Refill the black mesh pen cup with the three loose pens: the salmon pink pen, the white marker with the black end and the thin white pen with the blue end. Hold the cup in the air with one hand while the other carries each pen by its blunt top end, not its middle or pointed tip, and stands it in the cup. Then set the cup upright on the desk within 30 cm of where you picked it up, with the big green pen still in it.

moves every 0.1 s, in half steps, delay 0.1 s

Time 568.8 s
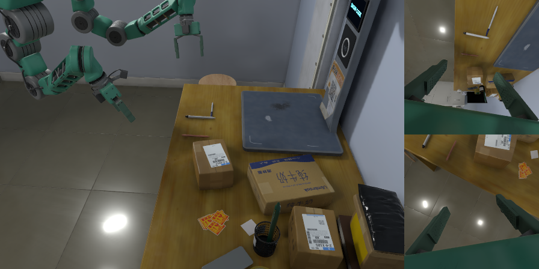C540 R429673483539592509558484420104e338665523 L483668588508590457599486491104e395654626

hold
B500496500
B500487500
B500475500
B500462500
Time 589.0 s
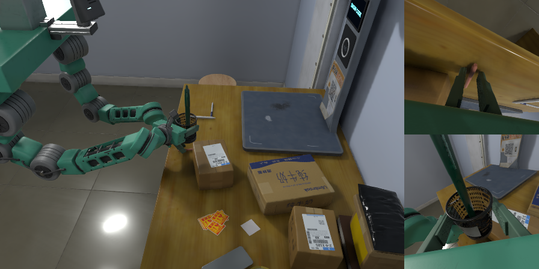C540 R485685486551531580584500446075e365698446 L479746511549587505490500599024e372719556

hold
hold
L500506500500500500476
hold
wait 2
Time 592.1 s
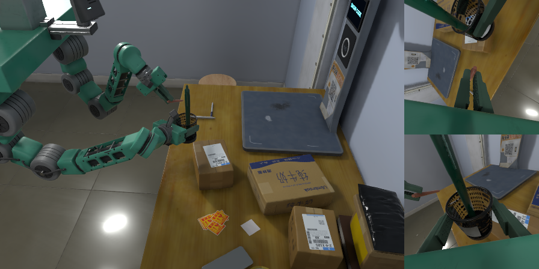C540 R485685486551531580584500446075e365698446 L470674507564575485424563486008e386706546

L515406439448454502500
L520414434448456502500
L523420430446458502500
L529430425448460504500
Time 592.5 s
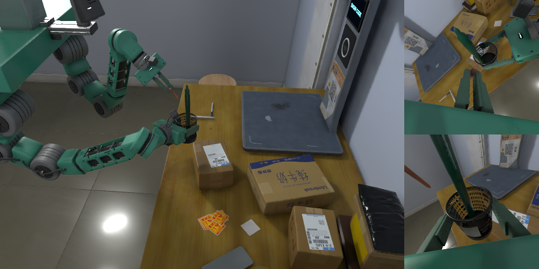C540 R485685486551531580584500446075e365698446 L474656493569569479435546440008e396696534

L534438420452464505500
L536458418462472504500
L536478420470480503500
L530504435480486501500
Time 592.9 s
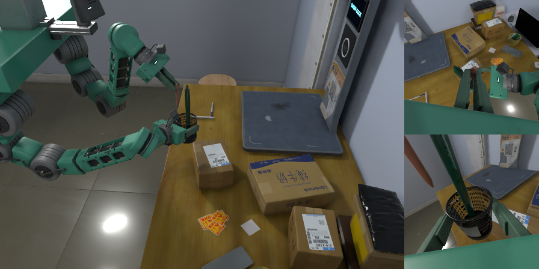C540 R486685486551531580584500446075e365698446 L480646478571566475448525418008e402689525

L524520456490494500500
L513526478496498501500
L505520495
L502512500
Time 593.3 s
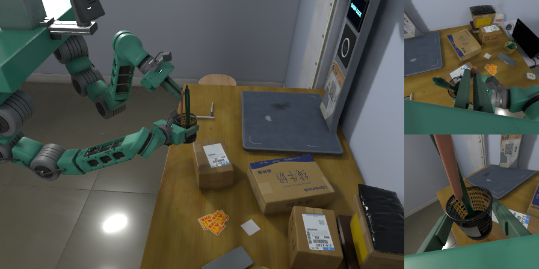C540 R485685486551531580584500446075e365698446 L484650470572565474452518414008e402689522

hold
L500502500
hold
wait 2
L500508502
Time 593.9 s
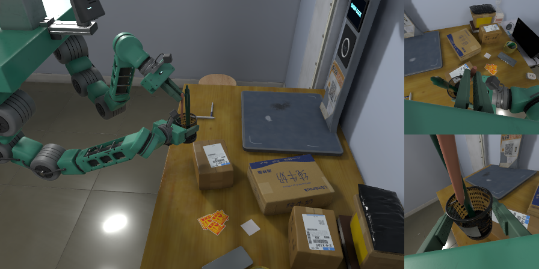C540 R485685486551531580584500446075e365698446 L484651470572565474452518414008e402689522

L499520506
L498536510
L496548513500500498500
L494558515
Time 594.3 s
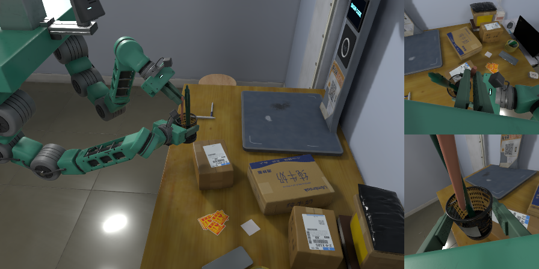C540 R485685486551531580584500446075e365698446 L484658472572564474452519414008e399695525

L495562517
L494560515
L496556513
L498544512
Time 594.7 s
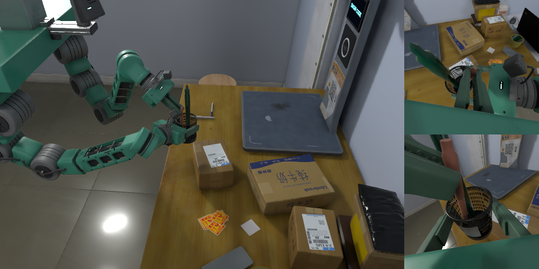C540 R485685486551531580584500446075e365698446 L482670475572564474452519414008e394704531

L497536509
L499522506
L501512504
L500504502
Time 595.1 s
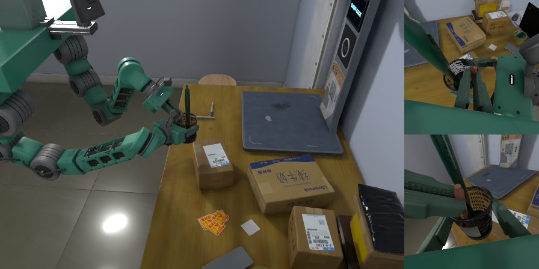C540 R485685486551531580584500446075e365698446 L482676477572564474452519414008e391707534

L500502500
hold
hold
L500502500500500500517
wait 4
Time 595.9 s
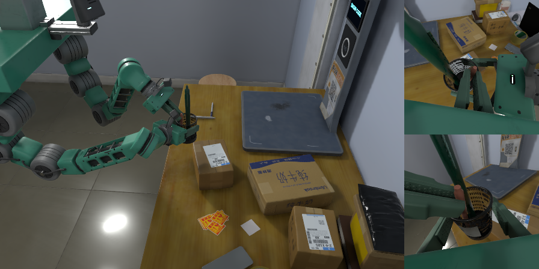C540 R485685486551531580584500446075e365698446 L482676477572564474452519414010e391708534

hold
hold
hold
L498494500
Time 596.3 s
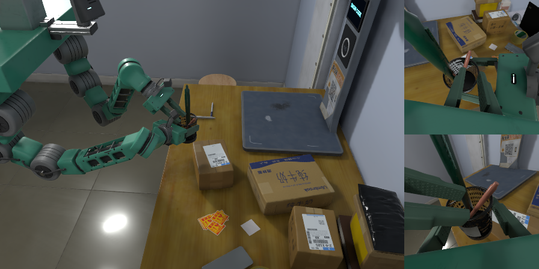C540 R485685486551531580584500446075e365698446 L482676477572564474452519414026e391708534

L492486503
L481474511
L469466523
L460470541500498502500
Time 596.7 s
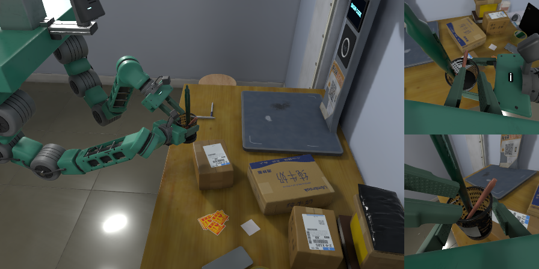C540 R485685486551531580584500446075e365698446 L479672478572564474452519414026e391707534

L455484560501496504500
L455502578499496506500
L463524589499494506500
L472542595497490509500
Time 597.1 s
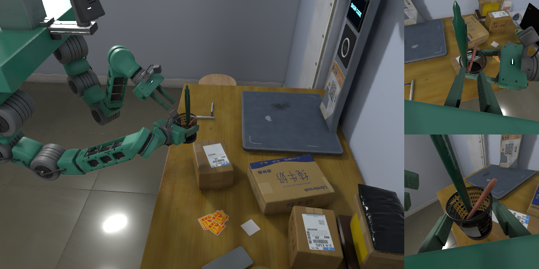C540 R485685486551531580584500446075e365698446 L470670492571566475454517413026e387710541

L482552596498490510500
L489556597498488512500
L494560594498488512500
L499562595498488512500
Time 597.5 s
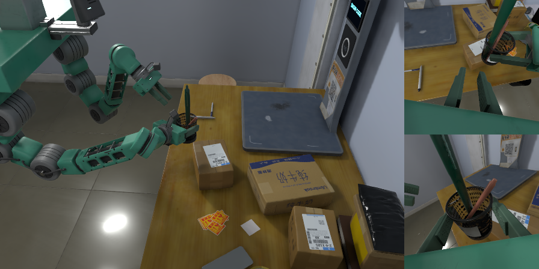C540 R485685486551531580584500446075e365698446 L467681512568570479460512409026e380717553

L504564592500490510500
L508564590500490510500
L514566589500488510500
L518566588497488509500
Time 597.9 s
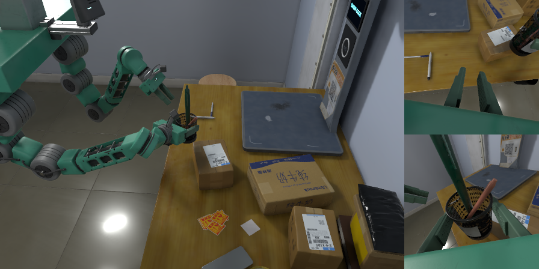C540 R485685486551531580584500446075e365698446 L468694531564575483466508406026e372722561

L519568586497488509500
L521568584499488508500
L527568583500488510500
L530570578500488510500
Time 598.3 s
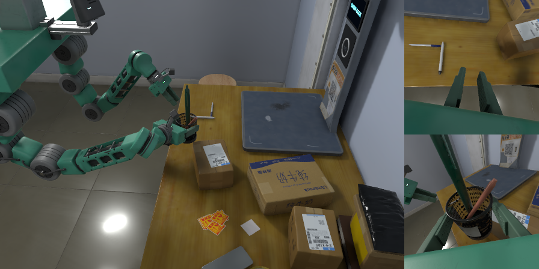C540 R485685486551531580584500446075e365698446 L471707547561578486472505404026e367724565

L532570576500488510500
L534574574500486510500
L534574565500482510500
L531576554500482510500
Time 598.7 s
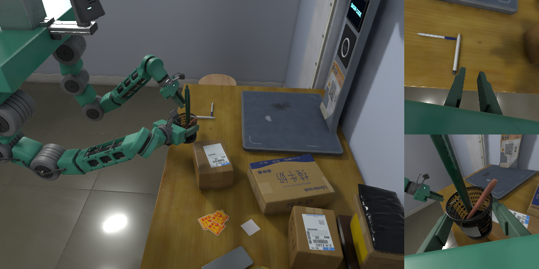C540 R485685486551531580584500446075e365698446 L479724566555583491483501402026e367725567

L524568539500486510500
L516556524499490508500
L508538511500494502500
L503522504
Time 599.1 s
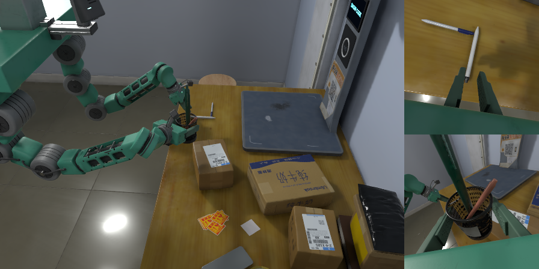C540 R485685486551531580584500446075e365698446 L484737573550587496492500400026e368725567

hold
L500500500500500500500
hold
hold
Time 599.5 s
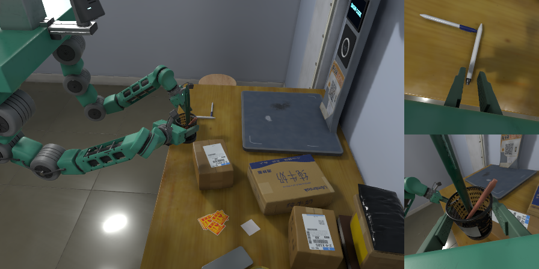C540 R485685486551531580584500446075e365698446 L484739573550587496492500400026e367725567

hold
L500504498
L502508500
L502514500
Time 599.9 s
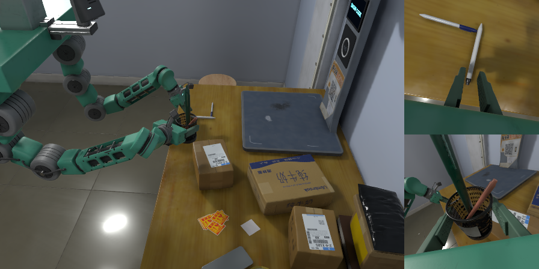C540 R485685486551531580584500446075e365698446 L484740573550587496492500400026e367725567

L502520502
L500524502
L500522500
L500516500
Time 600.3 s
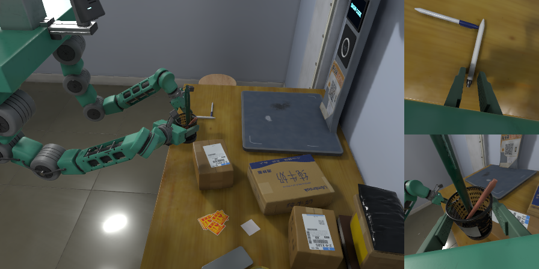C540 R485685486551531580584500446075e365698446 L484744573550587496492500400026e366726567

L502510500500502500500
L502506502
hold
hold
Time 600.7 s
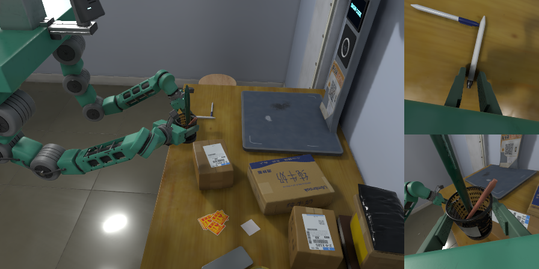C540 R485685486551531580584500446075e365698446 L484746573550587496491500400025e365726567

L500504500500500500490
L500504500500500500490
L500504500500500500490
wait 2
L500502500500500502476
hold
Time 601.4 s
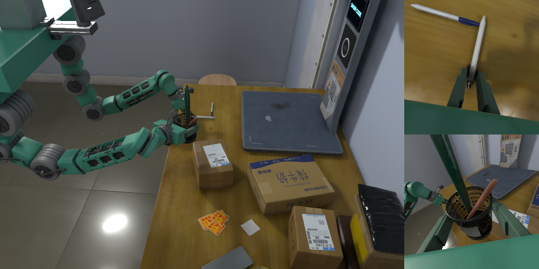C540 R485685486551531580584500446075e365698446 L484746573550587496491500400015e365726567

L502500500
hold
hold
hold
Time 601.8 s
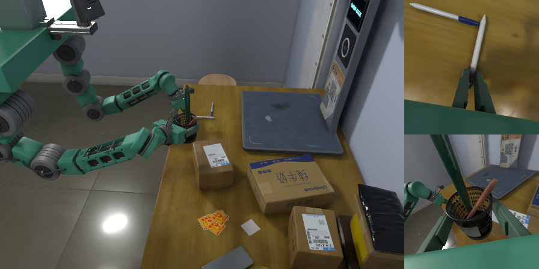C540 R485685486551531580584500446075e365698446 L484746573549587496491500400012e366726567

hold
hold
hold
L498488500
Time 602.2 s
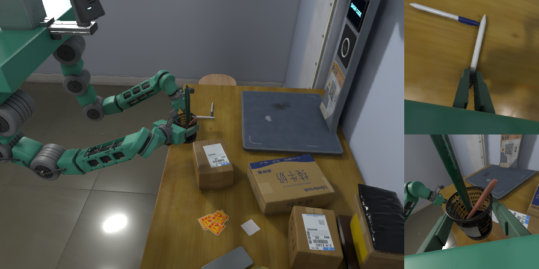C540 R485685486551531580584500446075e365698446 L484746573549587496491500400011e366726567

L498472500
L494448501
L488428502502502500500
L482408499504506499500
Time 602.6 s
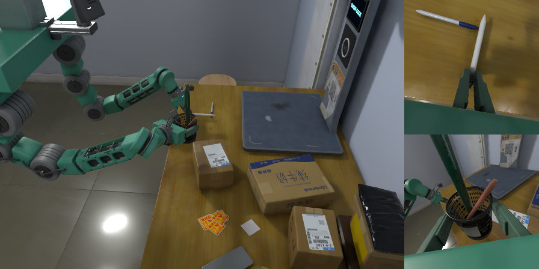C540 R485685486551531580584500446075e365698446 L483738573550587496491500400011e368725567

L478400491506512497500
L477396481512522496500
L476396473519534495500
L478400465525542492500
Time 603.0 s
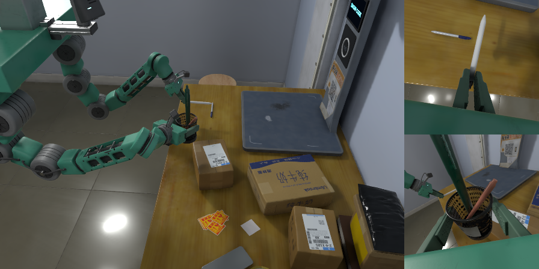C540 R485685486551531580584500446075e365698446 L478717571551586495479507402011e374722568

L481404458529550491500
L482406452533556491500
L486410448535558489500
L490412439537560488500
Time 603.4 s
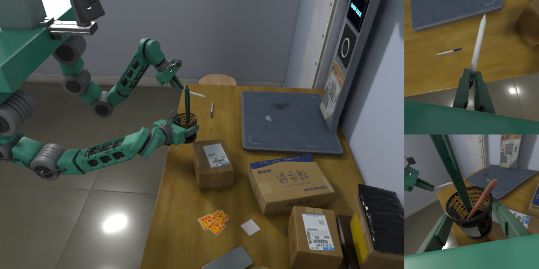C540 R485685486551531580584500446075e365698446 L474696562556583494447530421011e381717566

L494414434537560488500
L495414428536558486500
L499416425538554486500
L502420421538554486500
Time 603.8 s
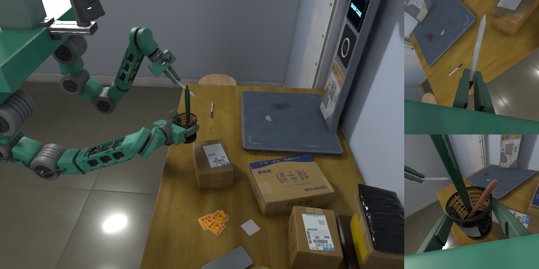C540 R485685486551531580584500446075e365698446 L473678547560579492425553460011e386706560

L503422417538554486500
L507426414538550486500
L508428410538550486500
L512434407538550486500
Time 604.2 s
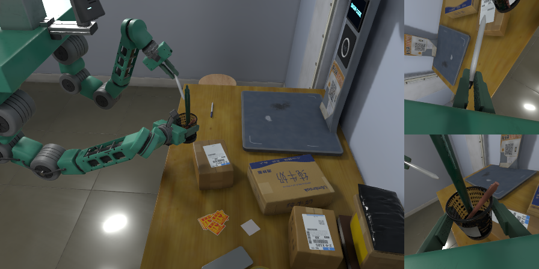C540 R485685486551531580584500446075e365698446 L474662530564576491424565507011e391695551

L514436407538550484500
L518440404540550484500
L519444404542550483500
L519452404544548483500
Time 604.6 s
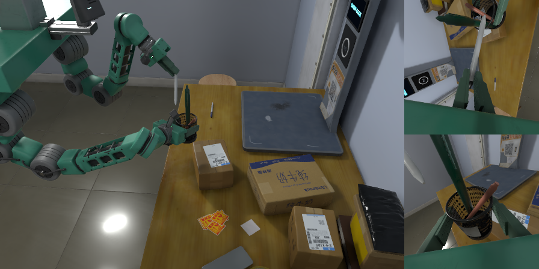C540 R485685486551531580584500446075e365698446 L477649510568572489442563551011e395684541

L522458406544550483500
L522464408546550483500
L523470415548550482500
L522482422550550480500
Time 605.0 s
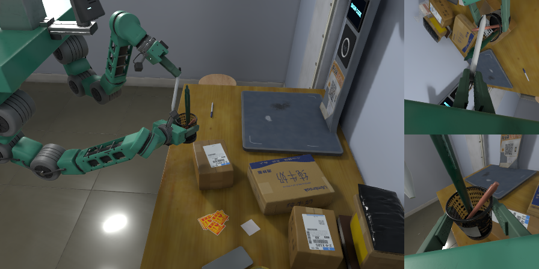C540 R485685486551531580584500446075e365698446 L481640490572568487474544586011e397675530

L520492432550548480500
L518504445548546482500
L515512455548544482500
L512520470538536484500
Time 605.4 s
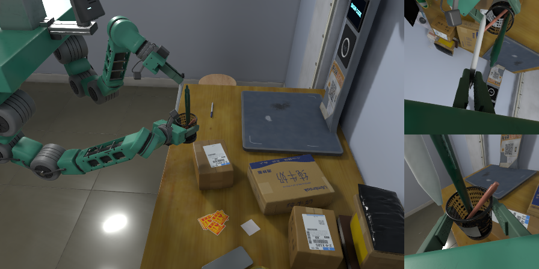C540 R485685486551531580584500446075e365698446 L485639476576564485510511599011e396674526

L507526479528526487500
L502524490517514493500
L502520498508506499500
L500510500
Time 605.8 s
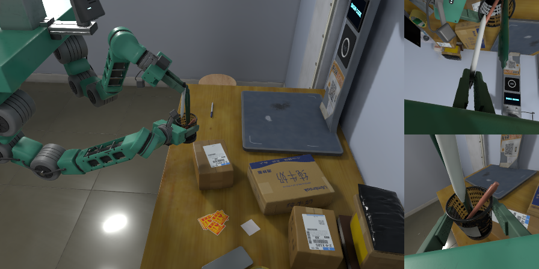C540 R485685486551531580584500446075e365698446 L486644472578561484527491596011e394678527

hold
hold
L500508502
L499518504
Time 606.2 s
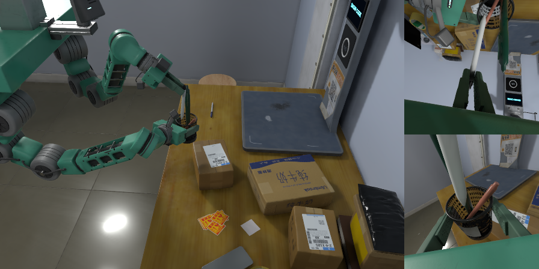C540 R485685486551531580584500446075e365698446 L486645472578561484527491596011e394678527

L497536505500500498500
L495548507
L493560507
L493562509
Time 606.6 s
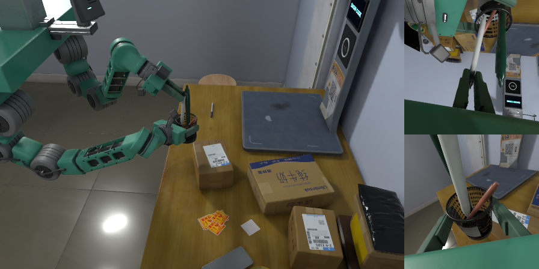C540 R485685486551531580584500446075e365698446 L485655474578560484527491596011e391686530

L495562509
L495556507
L497544505
L497534505
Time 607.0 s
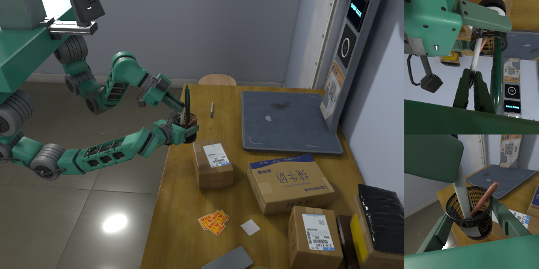C540 R485685486551531580584500446075e365698446 L484666475578560484527491596011e387693534

L499522504
L498512502
L500506500
hold
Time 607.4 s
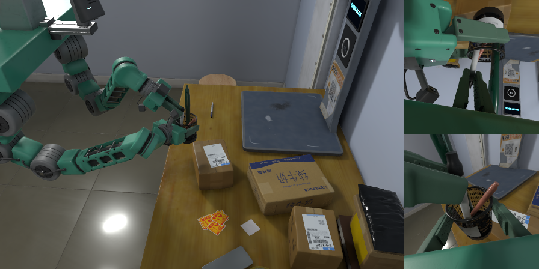C540 R485685486551531580584500446075e365698446 L484670476578560484527491596011e386695536

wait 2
L500498500500500500512
hold
L500500500
hold
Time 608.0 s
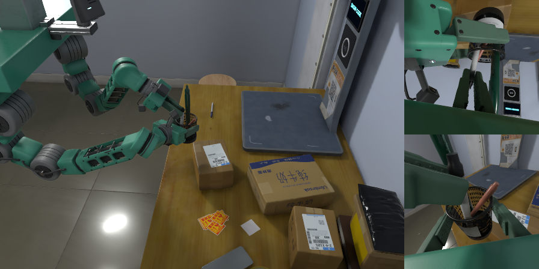C540 R485685486551531580584500446075e365698446 L484670476578560484527491596011e386695536

hold
hold
hold
hold
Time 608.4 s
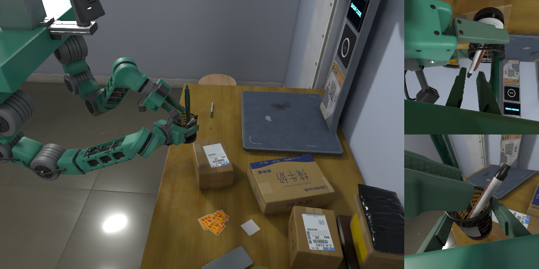C540 R485685486551531580584500446075e365698446 L484670476578560484527491596023e386696536

L498494500
L492486501
L481476509498496502500
L471470519495488507500
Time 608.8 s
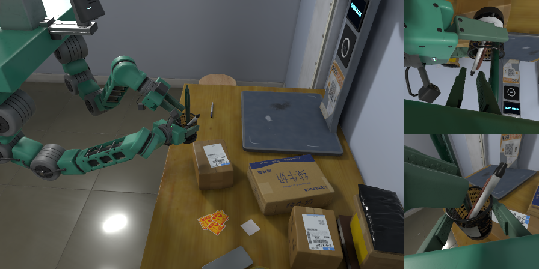C540 R485685486551531580584500446075e365698446 L482667476578561485526491596023e385694535

L465474536490476514500
L464488556485464523500
L472508577484456527500
L480530594484452527500
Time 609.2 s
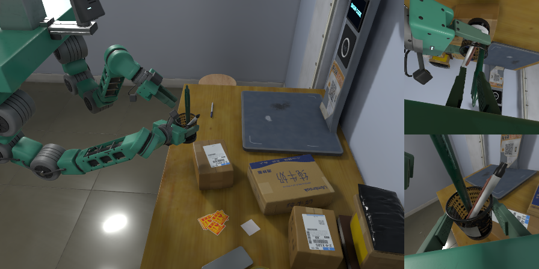C540 R485685486551531580584500446075e365698446 L475664487571570496504503600023e386690536

L492548602486454524500
L502554603489458520500
L510560604493460517500
L516562601494462515500
